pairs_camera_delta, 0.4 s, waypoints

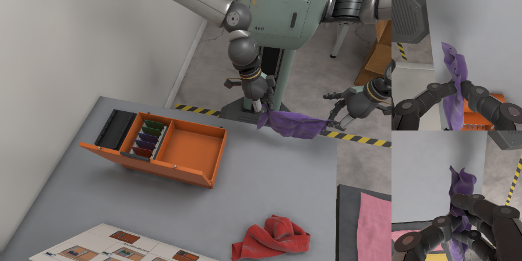R 218 -71 855, 41 59 69, 30 -81 51, 0, tips 0 -3 143, 23 4 144, 0 14 147, -23 1 144. L 414 -31 810, -27 43 86, -29 81 -50, 0, tips 0 11 143, 23 -78 145, 0 -6 143, -23 -87 142. Base. Camera 896, -9 -55 -83

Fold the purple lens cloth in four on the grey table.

R: position x=+0 y=-2 z=+1 thumb thumb_x=+0 thumb_y=+7 thumb_z=-4 index index_x=+0 index_y=+0 index_z=+0 middle middle_x=+0 middle_y=-10 middle_z=-3 ring ring_x=+0 ring_y=+0 ring_z=-1 | L: position x=+1 y=-2 z=+2 rotation rx=+0.1 ry=+0.2 rz=-0.1 thumb thumb_x=+0 thumb_y=-9 thumb_z=-4 index index_x=+0 index_y=+0 index_z=+0 middle middle_x=+0 middle_y=+12 middle_z=-5 ring ring_x=+0 ring_y=-2 ring_z=-1 | base forward=+0 left=+0 turn_left=+0.0
